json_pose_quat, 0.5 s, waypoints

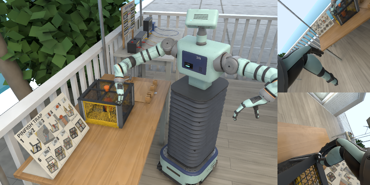R 584 -212 202, 17 -13 -98, 59 81 0, 11, tips 12 25 105, 20 50 105, 6 48 106. L 434 482 361, 0 0 -100, -71 71 0, 81, tips 13 10 103, 18 -89 104, 3 -90 105. Base. Camera 1326 708 972, -61 -61 -52, -70 71 -2
{"right": {"position": [0.584, -0.212, 0.202], "rotation": [0.104, 0.308, 0.945, -0.036], "gripper": 0.011, "thumb": [0.012, 0.025, 0.105], "index": [0.020, 0.050, 0.105], "middle": [0.006, 0.048, 0.106]}, "left": {"position": [0.434, 0.482, 0.361], "rotation": [0.002, 0.383, -0.924, -0.001], "gripper": 0.081, "thumb": [0.013, 0.010, 0.103], "index": [0.018, -0.089, 0.104], "middle": [0.003, -0.090, 0.105]}, "base": [0.000, 0.000, 0.000]}

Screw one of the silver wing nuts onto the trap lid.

{"right": {"position": [0.585, -0.209, 0.205], "rotation": [0.105, 0.308, 0.945, -0.036], "gripper": 0.012, "thumb": [0.013, 0.024, 0.105], "index": [0.020, 0.051, 0.105], "middle": [0.006, 0.049, 0.106]}, "left": {"position": [0.433, 0.482, 0.361]}}
